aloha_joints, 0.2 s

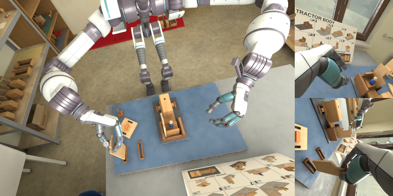R joints 108 54 -54 94 91 -54 -73, 908 -251 185, 74 1 -67, 0 100 1, 3, tips 22 42 153, 29 67 154, 6 65 155. L joints 140 59 -108 99 110 -24 48, 855 172 150, 0 -77 -64, -100 -1 0, 23, tips 21 -36 153, 30 -80 155, 6 -80 155. Torso joints 270. Base. Camera 1094 -40 771, -54 -6 -84, 15 97 -17
[2.443, 1.024, -1.887, 1.728, 1.912, -0.415, 0.836, 0.20, 0.021, -0.036, 0.153, 0.030, -0.080, 0.155, 0.006, -0.080, 0.155, 1.881, 0.934, -0.946, 1.644, 1.583, -0.940, -1.281, 0.03, 0.022, 0.042, 0.153, 0.029, 0.067, 0.154, 0.006, 0.065, 0.155, 0.270, 0.000, 0.000, 0.000]

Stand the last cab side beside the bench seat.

[2.442, 1.024, -1.887, 1.728, 1.913, -0.415, 0.835, 0.19, 0.021, -0.036, 0.153, 0.030, -0.079, 0.155, 0.006, -0.080, 0.154, 1.939, 0.906, -0.935, 1.646, 1.568, -0.999, -1.226, 0.00, 0.022, 0.051, 0.151, 0.029, 0.062, 0.152, 0.006, 0.060, 0.153, 0.270, 0.000, 0.000, 0.000]
